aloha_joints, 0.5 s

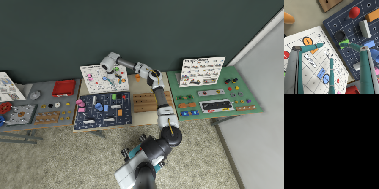R joints 92 32 -85 62 -93 94 120, 672 -172 144, 0 0 -100, -1 100 0, 69, tips 0 -41 199, 36 20 199, -36 20 199. Torso joints 344. Base. Head -36 62. Camera 68 -44 1030, 37 -27 -89, -59 -81 0
[1.608, 0.551, -1.481, 1.079, -1.621, 1.645, 2.090, 0.40, 0.000, -0.041, 0.199, 0.036, 0.020, 0.199, -0.036, 0.020, 0.199, 0.344, 0.000, 0.000, 0.000, -0.631, 1.084]

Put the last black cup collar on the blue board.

[1.573, 0.838, -1.472, 1.264, -1.622, 1.623, 1.832, 0.41, 0.000, -0.042, 0.199, 0.037, 0.022, 0.199, -0.037, 0.021, 0.199, 0.344, 0.000, 0.000, 0.000, -0.628, 1.084]
